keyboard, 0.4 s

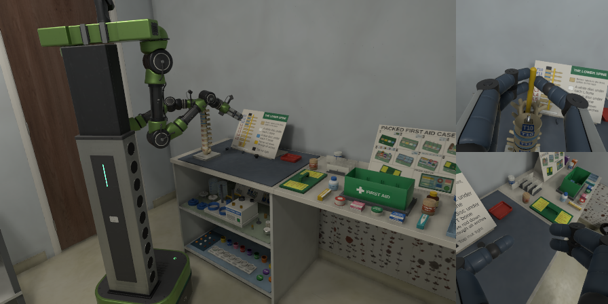R 57 383 1722, 83 54 -14, -3 -21 -98, 45, tips 0 -32 129, 12 30 130, -12 31 131. L -176 324 2010, 66 9 75, 75 -1 -66, 3, tips 0 10 145, 12 -9 146, -12 -10 146. Base. Camera 1507, -2 32 95, 100 6 0

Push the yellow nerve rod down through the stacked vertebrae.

L> f18 j1 x3
